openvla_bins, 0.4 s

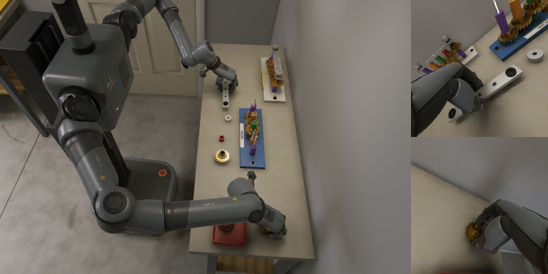R 209 292 962, 2 58 82, 92 32 -24, 28, tips 13 24 123, 25 67 124, 6 70 124, -14 64 121. L 93 -214 1311, 0 57 82, -100 -5 3, 20, tips 16 -27 124, 25 -63 125, 6 -64 124, -14 -64 121. Base. Camera 981, 0 -57 -82

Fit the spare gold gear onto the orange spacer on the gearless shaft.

127 98 110 128 125 124 36 128 128 128 128 128 128 128 128 128 128 128 128 128 128 128 128 128 128 13 128 128 128 128 128 128 128 128 128 128 127 128 128 128 128
